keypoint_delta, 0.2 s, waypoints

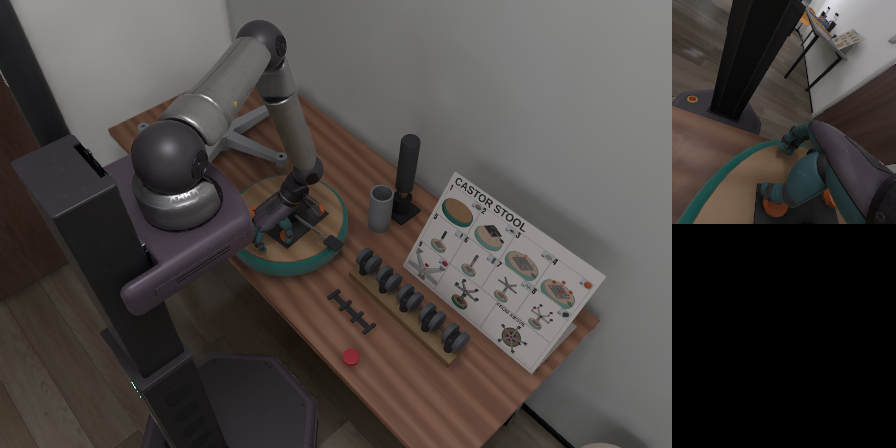R -155 1213 935, 0 100 0, -91 0 -42, 52, tips 23 10 125, 24 77 125, 7 77 125, -10 40 66, -21 39 59. Base. Camera 1307, 1 77 64, 100 -1 0

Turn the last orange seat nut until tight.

R491500523488501497508501506t493511499i500500500m500500500r500500500l501500499 B500500500
